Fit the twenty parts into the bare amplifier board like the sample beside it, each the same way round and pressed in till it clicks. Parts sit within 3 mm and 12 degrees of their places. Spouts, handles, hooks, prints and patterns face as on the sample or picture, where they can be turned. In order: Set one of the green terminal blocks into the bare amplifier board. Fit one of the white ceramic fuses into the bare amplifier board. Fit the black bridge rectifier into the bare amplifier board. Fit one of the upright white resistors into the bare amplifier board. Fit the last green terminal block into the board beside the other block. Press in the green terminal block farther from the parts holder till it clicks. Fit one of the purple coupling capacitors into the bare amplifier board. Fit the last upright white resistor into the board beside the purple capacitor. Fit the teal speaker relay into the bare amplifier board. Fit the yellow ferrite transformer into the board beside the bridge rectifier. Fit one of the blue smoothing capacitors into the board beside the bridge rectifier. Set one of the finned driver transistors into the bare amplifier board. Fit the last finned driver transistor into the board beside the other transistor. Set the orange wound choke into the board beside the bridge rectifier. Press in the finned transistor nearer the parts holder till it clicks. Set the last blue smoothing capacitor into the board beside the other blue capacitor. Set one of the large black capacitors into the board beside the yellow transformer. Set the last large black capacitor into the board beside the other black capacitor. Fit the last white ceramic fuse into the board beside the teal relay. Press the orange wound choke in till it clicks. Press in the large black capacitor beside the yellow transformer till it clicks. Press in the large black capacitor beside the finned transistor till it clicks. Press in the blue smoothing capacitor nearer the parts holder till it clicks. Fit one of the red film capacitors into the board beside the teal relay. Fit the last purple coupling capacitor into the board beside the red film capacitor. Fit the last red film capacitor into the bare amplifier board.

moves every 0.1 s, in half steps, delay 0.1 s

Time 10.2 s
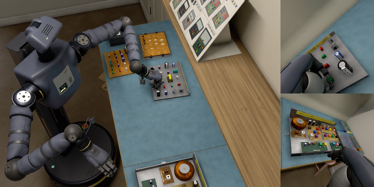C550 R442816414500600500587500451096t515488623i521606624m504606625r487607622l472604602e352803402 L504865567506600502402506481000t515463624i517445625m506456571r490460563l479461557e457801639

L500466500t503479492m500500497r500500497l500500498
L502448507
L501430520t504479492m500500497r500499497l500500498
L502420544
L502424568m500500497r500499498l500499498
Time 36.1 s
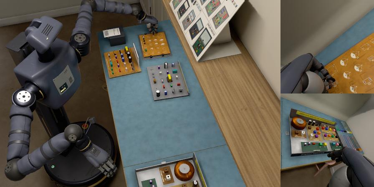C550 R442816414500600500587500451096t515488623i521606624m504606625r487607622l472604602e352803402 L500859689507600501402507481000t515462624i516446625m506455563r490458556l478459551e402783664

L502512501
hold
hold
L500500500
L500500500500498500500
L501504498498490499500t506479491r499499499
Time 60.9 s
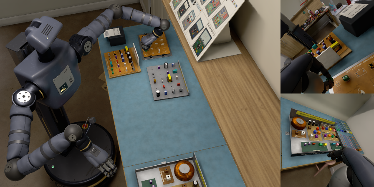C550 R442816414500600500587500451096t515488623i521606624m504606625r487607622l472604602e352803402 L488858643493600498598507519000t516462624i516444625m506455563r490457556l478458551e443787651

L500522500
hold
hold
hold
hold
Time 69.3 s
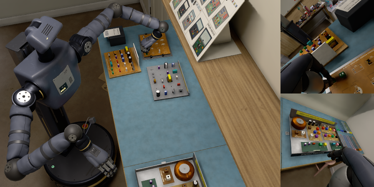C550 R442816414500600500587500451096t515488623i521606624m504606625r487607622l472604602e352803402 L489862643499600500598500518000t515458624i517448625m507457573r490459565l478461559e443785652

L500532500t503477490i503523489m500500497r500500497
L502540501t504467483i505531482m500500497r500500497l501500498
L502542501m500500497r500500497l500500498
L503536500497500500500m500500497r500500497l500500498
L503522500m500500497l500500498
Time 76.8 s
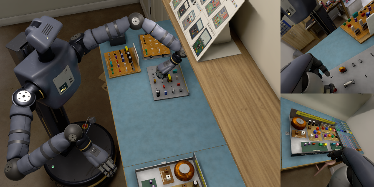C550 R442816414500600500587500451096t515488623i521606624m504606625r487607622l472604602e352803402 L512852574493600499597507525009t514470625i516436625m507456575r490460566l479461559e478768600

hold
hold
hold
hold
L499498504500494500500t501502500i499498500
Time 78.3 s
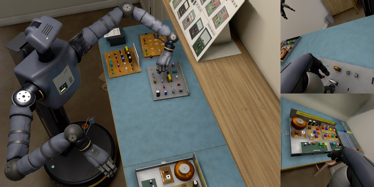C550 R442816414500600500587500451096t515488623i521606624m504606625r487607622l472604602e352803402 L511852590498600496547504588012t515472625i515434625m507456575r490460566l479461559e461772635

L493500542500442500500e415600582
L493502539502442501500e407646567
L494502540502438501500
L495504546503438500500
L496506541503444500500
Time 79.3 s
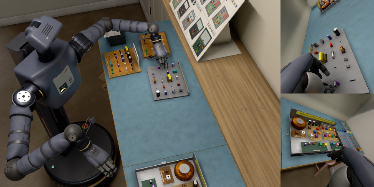C550 R442816414500600500587500451096t515488623i521606624m504606625r487607622l472604602e352803402 L508857609501600497457503590012t515472625i515434625m507456575r490460566l479461559e425814656

hold
hold
L497508500
L497516500
L499518502
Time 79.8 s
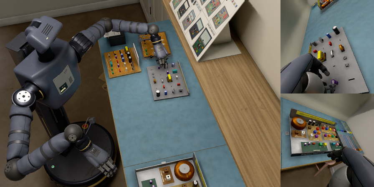C550 R442816414500600500587500451096t515488623i521606624m504606625r487607622l472604602e352802402 L508860609501600497457503590012t515472625i515434625m507456575r490460566l479461559e425814656

L500516500
L500514500
L500510500t500494500i500503500
Lt500493500i500504500
Lt500493500
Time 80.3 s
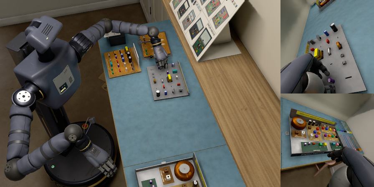C550 R442816414500600500587500451096t515488623i521606624m504606625r487607622l472604602e352802402 L508864609501600497457503590011t515471625i515434625m507456575r490460566l479461559e425815655

Lt500494499i500504499
Lt500494499i500504499
Lt500495500i500503500
Lt500498499i500501499
Lt501492497i501507498m500501497r500500498l500500499
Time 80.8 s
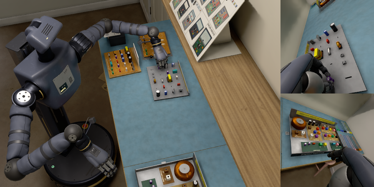C550 R442816414500600500587500451096t515488623i521606624m504606625r487607622l472604602e352802402 L508864609501600497457503590001t515463625i515439625m507456575r490460566l479461559e425815655

Lt501486494i502514495r500500497l501500497
Lt502484494i503515495m500500497
L500498500m500500497r500500497
L500492500m500500497r500500497l501500498
L500484500m500500497l500500498
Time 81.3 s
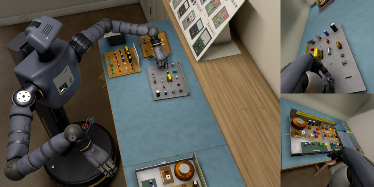C550 R442816414500600500587500451096t515488623i521606624m504606625r487607622l472604602e352803402 L508864609501600497457503590000t515462624i516440625m507456571r490460563l479461557e425815655

L500476500m500500497r500500497l500500498e499490504
L499468502m500500497l500500498e499488504
L498452506i501514495m500500497r500499497l500499498
L495442514
L491456537m500500497l500499498
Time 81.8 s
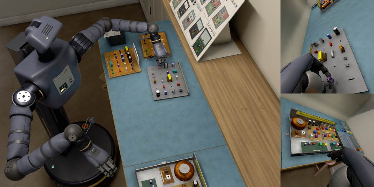C550 R442816414500600500587500451096t515488623i521606624m504606625r487607622l472604602e352802402 L508856610501600497457503590000t515462624i517440625m507456566r490460559l479460553e425814656

L487476563r500499498
L482490588
L477498605m500499499r499499499l500499499
L475500614e479502506
L475502614502502501500e486494507
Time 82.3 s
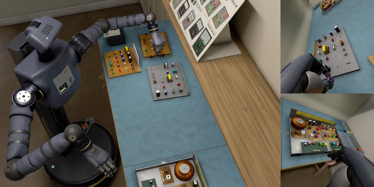C550 R442816414500600500587500451096t515488623i521606624m504606625r487607622l472604602e352802402 L504849629501600497457503590000t515462624i516440625m507456563r490459556l478459551e420817656

L477512602r500498499e493492505
L483524586
L489538562
L493546536
L497540516
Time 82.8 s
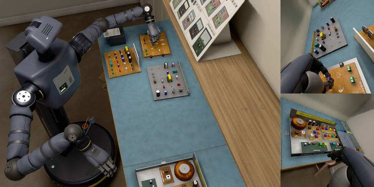C550 R442816414500600500587500451096t515488623i521606624m504606625r487607622l472604602e352803402 L498854655501600497458503591000t515462624i516440625m507455563r490457556l478458551e417816657

L499526504
L500512500
hold
hold
L500500500498504499500
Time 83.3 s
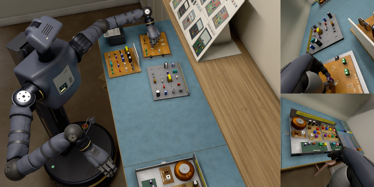C550 R442816414500600500587500451096t515488623i521606624m504606625r487607622l472604602e352803402 L498860657500600497458502591000t515462624i516440625m507455563r490457556l478458551e417818657

L500500500498508499500
L499500502497516500500
L500498503494522500500
L500498503493524502500
L500500503493524502500
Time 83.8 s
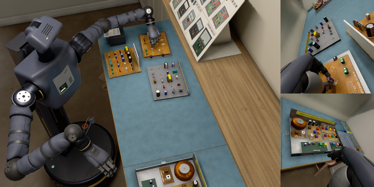C550 R442816414500600500587500451096t515488623i521606624m504606625r487607622l472604602e352803402 L498860657500600495469505595000t515462624i516440625m507455563r490457556l478458551e421816656

L500500503494518500500
L500500503497510500500
L499500502
L500498500500502500500
hold
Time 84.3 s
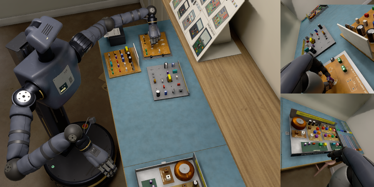C550 R442816414500600500587500451096t515488623i521606624m504606625r487607622l472604602e352803402 L498860658498600491482509598000t515462624i516440625m507455563r490457556l478458551e427813655

hold
L500504500497472500500
L499506502493448499500e439536506
L495504503494464498500
L497504500498488499500
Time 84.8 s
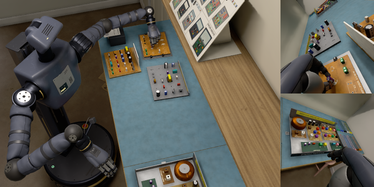C550 R442816414500600500587500451096t515488623i521606624m504606625r487607622l472604602e352803402 L498861658500599488464511593000t515462624i516440625m507455563r490457556l478458551e421817656

L501508498
L501510498
L500506500
L499502502
hold
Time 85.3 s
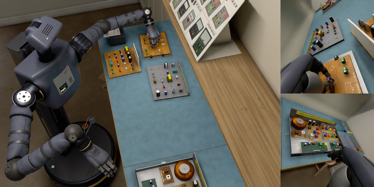C550 R442816414500600500587500451096t515488623i521606624m504606625r487607622l472604602e352803402 L498863658502599488459512590000t515462624i516440625m507455563r490457556l478458551e419818656

hold
L500506500t503482493i503518493
L500512500t504472486i505527487r500500501
L499516502t505470485i506528486
L499522502t504470485i506529486
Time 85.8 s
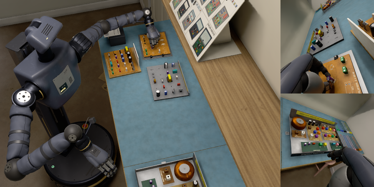C550 R442816414500600500587500451096t515488623i521606624m504606625r487607622l472604602e352803402 L498864658502599487459512590000t516461624i516441624m507455563r490457556l478458551e419819656

L500526500t504471486
L499528502r500500499
L499520502
hold
hold
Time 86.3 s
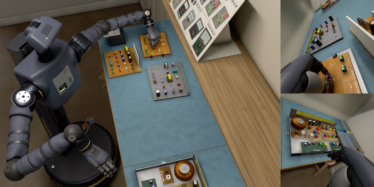C550 R442816414500600500587500451096t515488623i521606624m504606625r487607622l472604602e352803402 L498865658502599488459512590000t517459623i515439625m507455563r490457556l478458551e420819655

hold
hold
hold
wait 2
Lt502474487i506532484
hold
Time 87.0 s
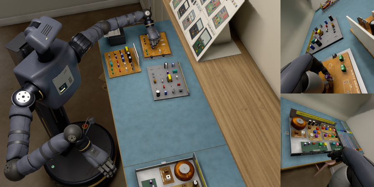C550 R442816414500600500587500451096t515488623i521606624m504606625r487607622l472604602e352803402 L498865657502599488459512590000t516458623i515439625m507455563r490457556l478458551e420819655

hold
L499512502
L499508502
L499504502
L499502502t502480491i504525489
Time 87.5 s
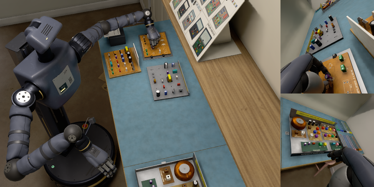C550 R442816414500600500587500451096t515488623i521606624m504606625r487607622l472604602e352803402 L498865657502599487459512590000t516458623i516439625m507455563r490457556l478458551e420819655

Lt501493497i501509497
L500502500t500501500i501499500
Lt500502500i501498500
Lt500503500i500497500
hold
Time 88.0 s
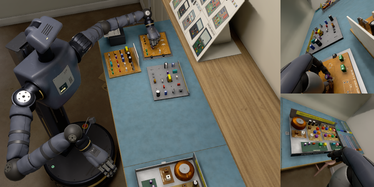C550 R442816414500600500587500451096t515488623i521606624m504606625r487607622l472604602e352803402 L498865658502599488459512590000t516460623i516436626m507455563r490457556l478458551e420819655

Li500499500
Lt500502500
L498496499503500500500t500502501i500503500
L501480490514500502500t500503501
L503466484523500504500t500505501i500502500m500501503r500502502l500501502
